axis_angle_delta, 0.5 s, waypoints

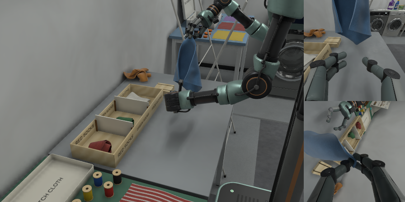R 452 -100 371, 48 63 -61, 40 46 79, 0, tips 0 -8 147, 12 4 148, -12 5 147. L 428 72 135, 8 -92 -39, -100 -6 -5, 35, tips 0 27 146, 12 -26 147, -12 -26 147. Base. Camera 126 1246 800, 32 -81 -50, -93 -36 -1

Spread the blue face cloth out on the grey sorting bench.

right position: 0.0 0.0 0.0; thumb: 0.0 1.6 -0.8; index: 0.0 -1.4 -0.7; middle: 0.0 -1.2 -0.6
left position: -0.9 -2.0 1.2; rotation: -0.99 0.08 -0.08 17.5; gripper: 3.8; thumb: 0.0 0.1 0.0; index: 0.0 -0.1 0.0; middle: 0.0 -0.1 0.0
base: 0.0 0.0 0.0
